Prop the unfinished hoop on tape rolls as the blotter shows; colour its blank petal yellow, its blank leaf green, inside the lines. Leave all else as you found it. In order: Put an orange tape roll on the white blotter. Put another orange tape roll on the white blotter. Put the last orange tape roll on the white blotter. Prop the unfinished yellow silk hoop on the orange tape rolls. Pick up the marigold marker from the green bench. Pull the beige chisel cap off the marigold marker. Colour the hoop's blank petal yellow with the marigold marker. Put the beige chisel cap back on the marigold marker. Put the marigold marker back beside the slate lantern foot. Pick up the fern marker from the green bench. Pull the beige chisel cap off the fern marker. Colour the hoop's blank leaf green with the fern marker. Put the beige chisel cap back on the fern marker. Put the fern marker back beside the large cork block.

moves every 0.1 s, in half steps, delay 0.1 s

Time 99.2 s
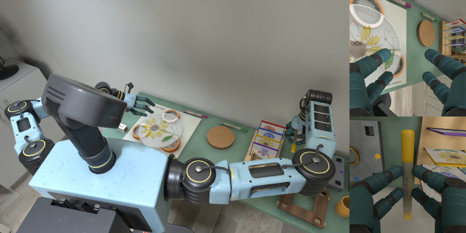C547 R601691387497600505406495535011t519487631i519513631m481513631r481486631e568632315 L450680431574567507564433463044t519530631i519470631m481470631r481530631e341636392

R402482546513426511500 L508510498
R402488546513426511500 L507510501
R402488546515426510500 L507510501
R402488546518428508500 L506510499
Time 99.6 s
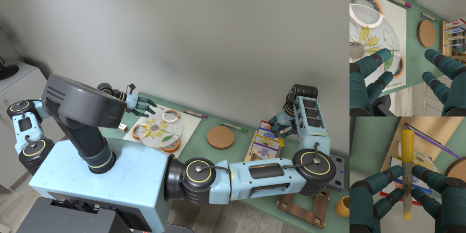C547 R585689394488599508401489494011t519487631i519513631m481513631r481486631e568632316 L451682431574567507564433463044t519530631i519470631m481470631r481530631e342637393

R402488546520428507500 L506510499
R402488546524428505500 L506510499
R401488544524428505500e500496521 L508510498
R401488544525428507500e501496522 L508510498
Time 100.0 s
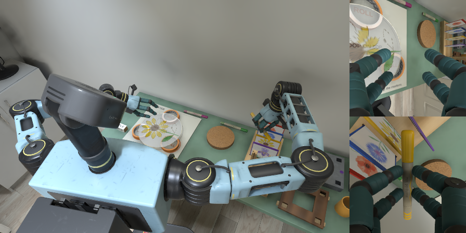C547 R570687402481597514412489455011t519487631i519513631m481513631r481486631e568633318 L453683431574567507564433463044t519530631i519470631m481470631r481530631e343638394

R401488544525428507500e498496529 L508510498
R402490546527430503500 L506510499
R404492545529430502500 L507508501
R402494546532432500500 L506508499
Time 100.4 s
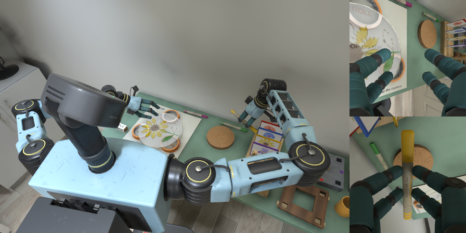C547 R554686410472594518437496423011t519487631i519513631m481513631r481486631e568632323 L454685431574567507564433463044t519530631i519470631m481470631r481530631e344638395

R404498545532432500500 L506506499
R404500545534434499500 L503506498
R404500545534434499500 L503504498
R404500545536434498500 L502504499
